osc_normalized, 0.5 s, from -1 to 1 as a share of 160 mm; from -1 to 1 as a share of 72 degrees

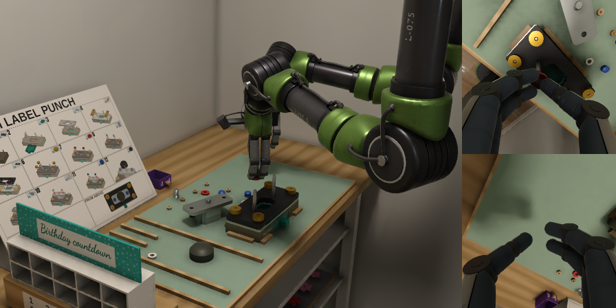R 524 -231 112, 0 1 -100, -65 76 0, 15, tips 0 -17 145, 12 15 146, -12 16 146. L 416 32 148, 0 0 -100, 64 -77 0, 2, tips 0 10 145, 12 -9 146, -12 -9 146. Base. Camera -110 1019 630, 48 -80 -37, -85 -52 2

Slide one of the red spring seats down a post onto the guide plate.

[0.000, 0.000, 0.000, 0.000, 0.000, 0.000, 0.75, 0.000, 0.000, 0.000, 0.000, 0.000, 0.000, 0.000, 0.000, 0.000, -0.006, 0.012, -0.125, -0.007, 0.001, 0.000, 1.00, 0.000, 0.000, 0.000, 0.000, 0.000, 0.000, 0.000, 0.000, 0.000, 0.000, 0.000, 0.000]
